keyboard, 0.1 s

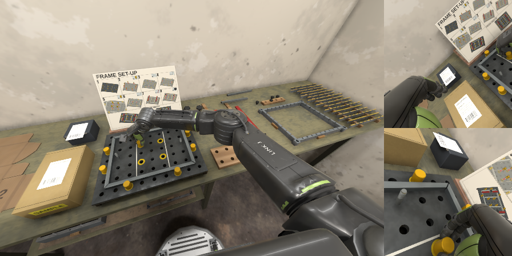R -261 505 403, 0 100 0, -85 0 53, 17, tips 14 31 124, 23 63 125, 5 63 125, -10 43 56, -22 42 51. L -470 212 120, 0 100 0, 18 0 -98, 96, tips 15 12 123, 21 -106 124, 4 -106 125, -13 -107 122, -28 -104 102. Base. Head -10 45. Camera 1390, 0 71 71, 100 0 0

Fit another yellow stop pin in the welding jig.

R> f1 x15 thumb 0 -4 2 index 0 2 0 middle 0 2 1
